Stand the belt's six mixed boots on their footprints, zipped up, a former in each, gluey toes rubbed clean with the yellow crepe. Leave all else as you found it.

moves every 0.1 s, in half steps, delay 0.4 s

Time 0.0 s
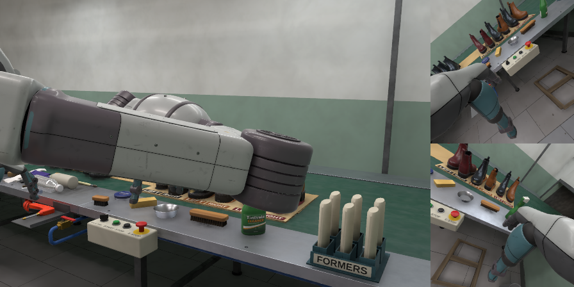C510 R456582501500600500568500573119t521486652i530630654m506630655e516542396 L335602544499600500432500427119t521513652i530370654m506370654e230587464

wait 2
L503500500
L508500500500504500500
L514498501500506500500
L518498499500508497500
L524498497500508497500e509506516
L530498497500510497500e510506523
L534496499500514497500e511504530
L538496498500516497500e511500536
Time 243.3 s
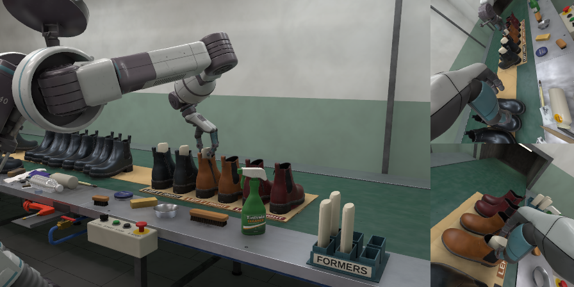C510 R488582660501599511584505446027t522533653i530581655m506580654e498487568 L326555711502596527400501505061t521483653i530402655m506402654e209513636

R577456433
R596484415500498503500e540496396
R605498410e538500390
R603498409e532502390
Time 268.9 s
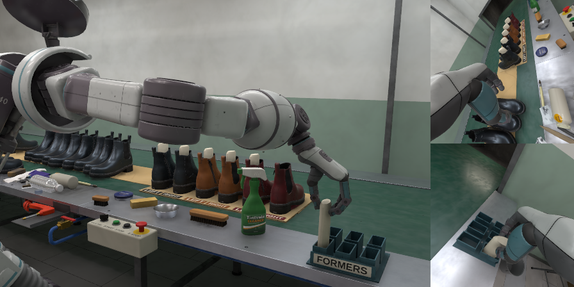C510 R574591504498599511585508447023t522536652i530579654m506580654e475522425 L326555711502596527400501505061t521483653i530402655m506402654e209513636

R501372501
R499366501
R500362506
R501362510
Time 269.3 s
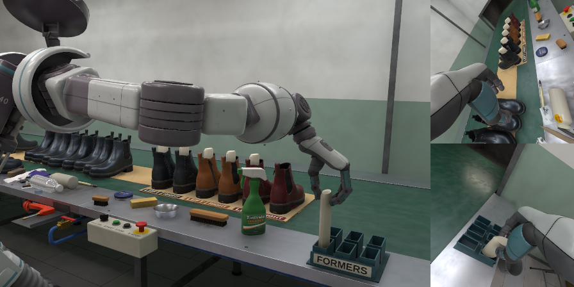C510 R574578504498599511585508447022t522537653i530579654m506580654e475523425 L327555711502596527400501505061t521483653i530402655m506402654e209513636

R500382538
R493416582
R490454620
R487484637
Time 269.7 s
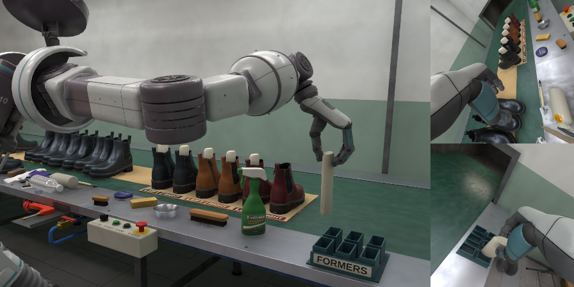C510 R574550505498599511585508447022t522537653i530579654m506580654e477519427 L326555711502596527400501505061t521483653i530402655m506402654e209513636

R486500640
R485504638
R487502637
R485502638e549452601
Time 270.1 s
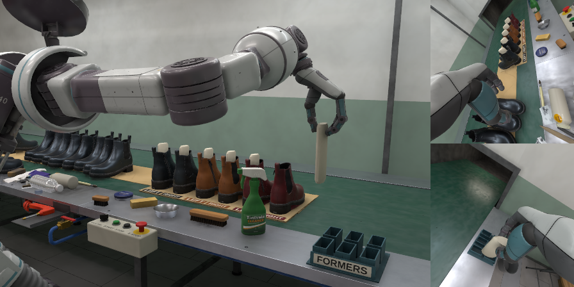C510 R572538526498599511585508447022t522537653i530579654m505580654e489510439 L326555711502596527400501505061t521483653i530402655m506402654e209513636

R486502640e543448604
R486500640e539454608
R485500638e536466614
R487502637e530470616
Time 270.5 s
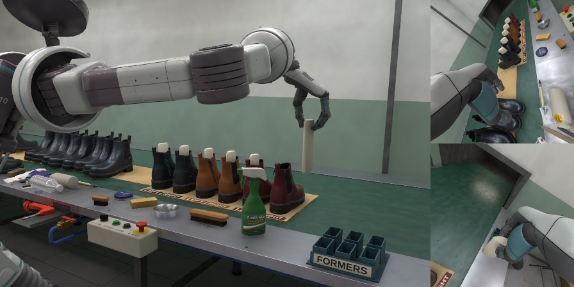C510 R569539555497599510585508447022t522537653i530579654m505580654e500502459 L326555711502596527400500505061t521483653i530402655m506402654e209513636

R488502630e523472614
R487500620
R488502603
R491500582
